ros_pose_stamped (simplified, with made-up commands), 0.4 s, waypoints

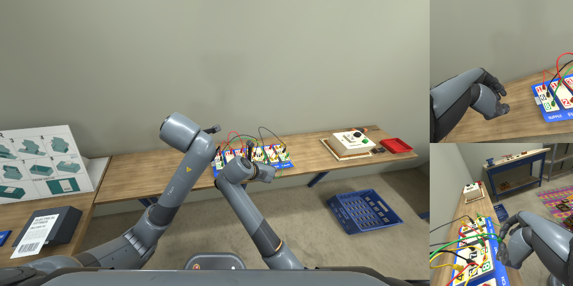R 475 -212 90, 70 -19 -69, -41 -90 -16, 0, tips 16 36 108, 25 57 109, 6 45 62, -14 44 55. L 475 82 208, 4 -14 -99, -91 -42 2, 17, tips 17 -30 124, 25 -64 125, 6 -64 125, -13 -40 66. Base. Head 0 48. Camera 129 0 623, 67 0 -74, 0 -100 0
right_pose: {position: {x: 0.4752, y: -0.2118, z: 0.0905}, orientation: {x: 0.892, y: -0.224, z: 0.393, w: 0.008}}
right_gripper: {position: 0.0000}
right_thumb: {thumb_x: 0.0164, thumb_y: 0.0362, thumb_z: 0.1079}
right_index: {index_x: 0.0248, index_y: 0.0567, index_z: 0.1095}
right_middle: {middle_x: 0.0056, middle_y: 0.0452, middle_z: 0.0616}
right_ring: {ring_x: -0.0137, ring_y: 0.0437, ring_z: 0.0553}
left_pose: {position: {x: 0.4753, y: 0.0818, z: 0.2078}, orientation: {x: 0.840, y: -0.538, z: 0.054, w: 0.046}}
left_gripper: {position: 0.0175}
left_thumb: {thumb_x: 0.0169, thumb_y: -0.0297, thumb_z: 0.1238}
left_index: {index_x: 0.0250, index_y: -0.0638, index_z: 0.1249}
left_middle: {middle_x: 0.0056, middle_y: -0.0635, middle_z: 0.1250}
left_ring: {ring_x: -0.0131, ring_y: -0.0401, ring_z: 0.0664}
base: {forward: 0.0000, left: 0.0000, turn_left: 0.000}
head: {pan: -0.001, tilt: 0.836}

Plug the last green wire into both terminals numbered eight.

right_pose: {position: {x: 0.4795, y: -0.2133, z: 0.0737}, orientation: {x: 0.878, y: -0.274, z: 0.392, w: 0.026}}
right_thumb: {thumb_x: 0.0200, thumb_y: 0.0484, thumb_z: 0.1009}
right_index: {index_x: 0.0238, index_y: 0.0447, index_z: 0.1016}
right_middle: {middle_x: 0.0056, middle_y: 0.0452, middle_z: 0.0628}
right_ring: {ring_x: -0.0136, ring_y: 0.0432, ring_z: 0.0558}
left_pose: {position: {x: 0.4765, y: 0.0877, z: 0.2147}, orientation: {x: 0.839, y: -0.539, z: 0.055, w: 0.045}}
left_gripper: {position: 0.0186}
left_thumb: {thumb_x: 0.0166, thumb_y: -0.0299, thumb_z: 0.1240}
left_index: {index_x: 0.0251, index_y: -0.0637, index_z: 0.1249}
left_ring: {ring_x: -0.0133, ring_y: -0.0401, ring_z: 0.0665}
base: {forward: 0.0001, left: 0.0000, turn_left: 0.000}
head: {pan: -0.005, tilt: 0.839}
